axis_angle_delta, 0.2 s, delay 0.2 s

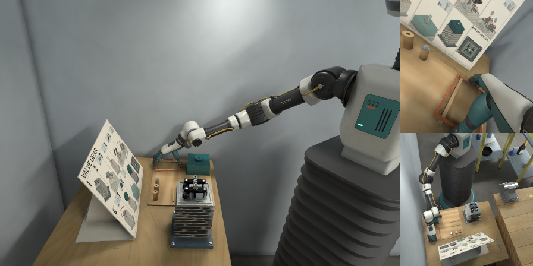R 340 -687 9, 1 -1 -100, 84 -54 2, 96, tips 16 -16 121, 21 111 121, 4 111 122, -13 110 120, -28 104 102. Base. Camera 871 209 698, -56 -71 -43, -80 59 8

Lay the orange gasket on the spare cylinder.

position: 0.1 -0.1 0.1; rotation: -0.33 -0.90 -0.29 0.2; thumb: -0.2 1.0 0.2; index: 0.0 -1.0 0.4; middle: 0.0 -0.6 0.2; ring: 0.0 -0.4 0.2; little: 0.0 -0.2 0.1
base: 0.0 0.0 0.0
